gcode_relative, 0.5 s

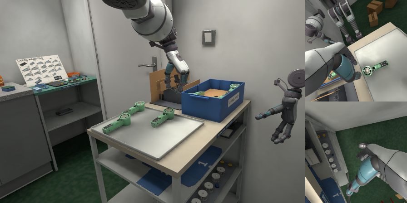R 301 -120 788, 39 72 -57, -41 -42 -81, 119, tips 21 -14 152, 30 130 154, 6 130 155. L 626 167 988, 29 10 -95, 91 29 31, 16, tips 22 -32 153, 23 -84 155, 9 -54 93. Base. Camera -59 763 1237, 78 -53 -33, -58 -81 -7

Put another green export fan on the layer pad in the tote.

T2 G91 G1 X-0.8 Y63.9 Z-73.9 A-2.0 B3.1 C-0.1 S16.8
